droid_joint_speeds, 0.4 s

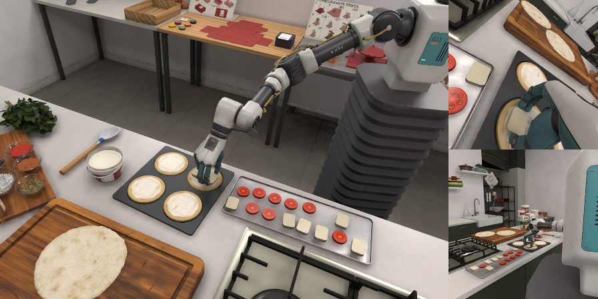R joints 9 58 62 54 -47 6, 407 -703 32, 0 0 -100, 88 -47 0, 45, tips 15 16 124, 24 76 126, 6 76 125, -10 41 61, -22 40 55. Torso joints 449. Base. Camera 1131 -634 758, -77 -3 -64, -10 99 6

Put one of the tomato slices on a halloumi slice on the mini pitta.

[-0.35, 0.19, 0.56, -0.18, -0.08, 0.71, 0.44, 0.000, 0.000, 0.000, 0.000, 0.005, 0.000, 0.000, 0.004, 0.000, 0.000, 0.000, 0.006, 0.000, 0.000, 0.006, 0.000, 0.000, 0.000, 0.000]
